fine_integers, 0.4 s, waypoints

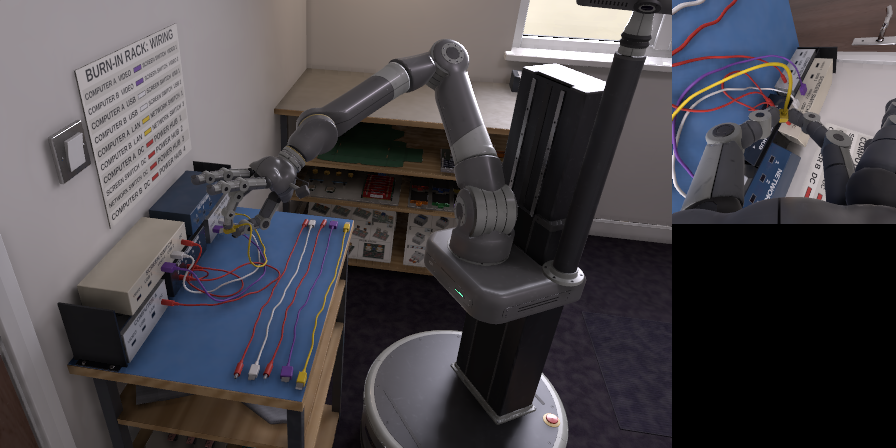R 618 -126 146, 78 29 -55, 53 14 83, 7, tips 0 -16 175, 30 126 155, 0 14 177, -30 126 155. Base. Camera 811 856 756, -34 -78 -52, -92 38 3
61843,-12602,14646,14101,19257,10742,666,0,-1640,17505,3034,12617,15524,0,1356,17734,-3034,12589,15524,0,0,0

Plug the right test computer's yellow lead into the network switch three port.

62277,-12986,14407,13023,17452,11533,0,0,-182,16879,3034,12636,15506,0,-1051,16518,-3034,12567,15598,24,-4,-4
